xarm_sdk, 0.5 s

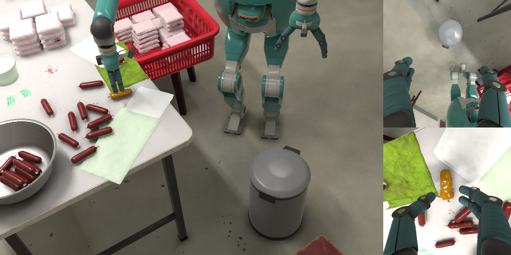R 635 -402 815, 0 0 -100, 87 49 0, 45, tips 0 -32 146, 12 30 147, -12 31 147. L 519 218 946, 0 0 -100, 0 -100 0, 126, tips 0 75 145, 12 -74 147, -12 -74 147. Camera 1682 235 1848, -63 -23 -74, -25 96 -8
right.set_servo_cartesian([635.5, -401.7, 814.5, -179.8, 0.1, 119.2])
right.set_gripper_position(304)
right.move_thumb(0.0, -31.6, 145.6)
right.move_index(11.5, 30.5, 146.7)
right.move_middle(-11.5, 30.7, 146.8)
left.set_servo_cartesian([519.0, 218.5, 945.5, 180.0, 0.0, 0.0])
left.set_gripper_position(850)
left.move_thumb(0.0, 75.1, 145.4)
left.move_index(11.5, -74.0, 146.6)
left.move_middle(-11.5, -74.0, 146.6)

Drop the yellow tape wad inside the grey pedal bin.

right.set_servo_cartesian([635.7, -402.7, 769.1, -179.8, 0.1, 118.5])
right.set_gripper_position(305)
right.move_thumb(0.0, -31.3, 145.5)
right.move_index(11.5, 30.8, 146.8)
right.move_middle(-11.5, 30.8, 146.9)
left.set_servo_cartesian([519.0, 218.6, 945.5, 180.0, 0.0, 0.0])
